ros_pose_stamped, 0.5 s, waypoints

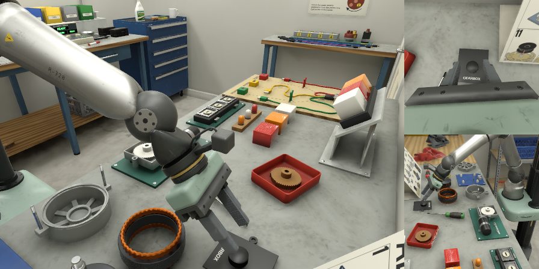R 656 234 72, 62 11 -78, 17 -99 0, 48. Base. Camera 784 -43 415, -50 72 -48, 82 57 0
pose: {position: {x: 0.6557, y: 0.2342, z: 0.0722}, orientation: {x: -0.939, y: -0.081, z: -0.332, w: 0.028}}
gripper: {position: 0.0480}
base: {forward: 0.0000, left: 0.0000, turn_left: 0.000}

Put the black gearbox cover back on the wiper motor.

pose: {position: {x: 0.6649, y: 0.2368, z: 0.0280}, orientation: {x: -0.939, y: -0.081, z: -0.333, w: 0.028}}
base: {forward: 0.0000, left: 0.0002, turn_left: 0.000}
